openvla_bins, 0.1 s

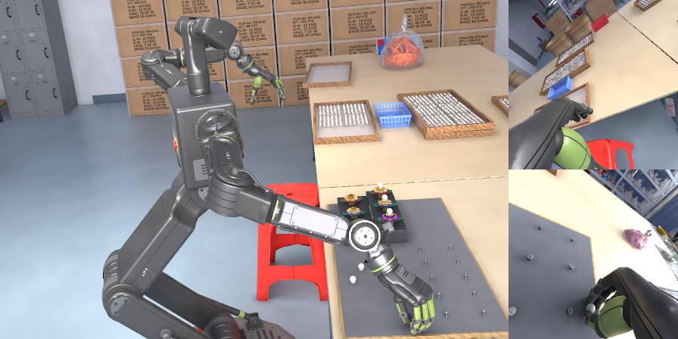R 340 325 1298, 9 93 35, 85 12 -51, 9, tips 15 35 124, 21 60 125, 4 59 125, -12 55 122, -28 57 109. L 50 -264 2282, 9 93 35, -97 16 -17, 96, tips 15 12 123, 21 -106 124, 4 -106 125, -13 -107 122, -28 -104 102. Base. Camera 815, -9 -93 -35

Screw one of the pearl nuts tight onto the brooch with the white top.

128 123 128 128 128 128 0 128 128 128 128 128 128 128 128 128 128 128 128 128 128 128 128 128 128 128 128 128 255 128 128 128 128 128 128 128 128 128 128 128 128 128 128 128 128 128 128
